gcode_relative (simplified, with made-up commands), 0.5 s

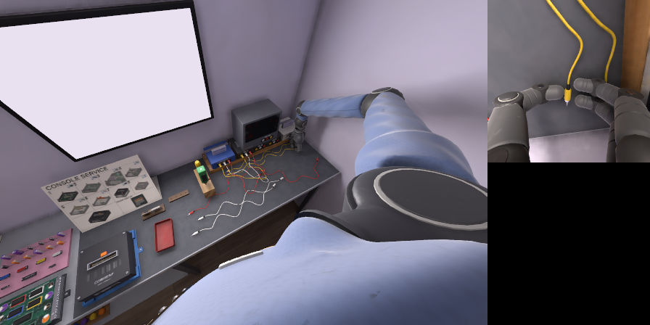R 683 -799 6, -4 -10 -99, 95 -30 -1, 16, tips 0 -19 158, 15 17 159, -15 22 160. Base. Head -29 52. Camera 123 -47 926, 54 -29 -79, -48 -88 0

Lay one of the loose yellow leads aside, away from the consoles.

G91 G1 X-0.1 Y0.4 Z-3.8 A0.0 B0.0 C0.0 S16.1
M100 (thumb) 0.0 -0.3 0.9
M100 (index) 0.0 2.6 1.2
M100 (middle) 0.0 -2.1 1.1
